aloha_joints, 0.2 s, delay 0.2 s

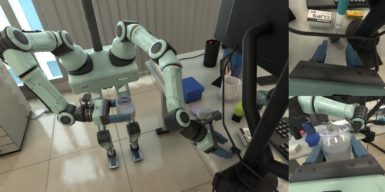R joints 9 49 7 109 90 65 11, 389 50 142, 23 97 -1, 97 -23 0, 72. L joints 13 73 32 44 69 -73 106, 599 353 35, 28 73 -62, 93 -36 -1, 52. Torso joints 288. Camera 914 0 619, -76 18 -63, 28 96 -7
[0.228, 1.275, 0.560, 0.766, 1.207, -1.272, 1.858, 0.56, 0.149, 0.848, 0.126, 1.908, 1.572, 1.126, 0.187, 0.77, 0.288]

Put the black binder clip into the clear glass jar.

[0.245, 1.312, 0.545, 0.728, 1.185, -1.222, 1.858, 0.56, 0.150, 0.847, 0.127, 1.909, 1.573, 1.127, 0.187, 0.66, 0.288]
